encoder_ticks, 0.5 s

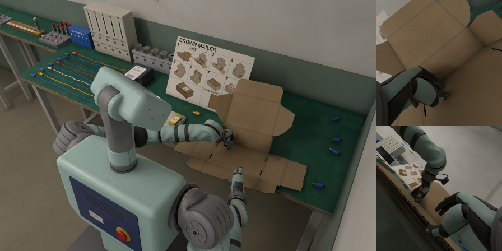R joints -17 15 -13 128 26 -20 -7, 403 -164 45, 68 24 -69, 65 23 72, 36, tips 13 13 105, 18 61 105, 4 61 105. L joints 57 11 -52 77 39 -89 102, 558 -52 15, 4 -19 -98, -99 -12 -2, 10, tips 14 -32 102, 18 -54 105, 4 -56 103. Torso joints 236. Base. Camera -280 -434 1037, 59 42 -70, 54 -84 -5
1859,2221,1895,3500,2349,1816,1972,36,13,13,105,18,61,105,4,61,105,2700,2171,1459,2929,2492,1031,3207,10,14,-32,102,18,-54,105,4,-56,103,236,0,0,2048

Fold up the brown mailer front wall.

1958,2188,1931,3523,2362,1666,2049,19,12,24,104,18,61,105,4,61,105,2695,2168,1453,2916,2490,1044,3205,20,13,-24,104,18,-55,105,3,-56,104,235,0,0,2048
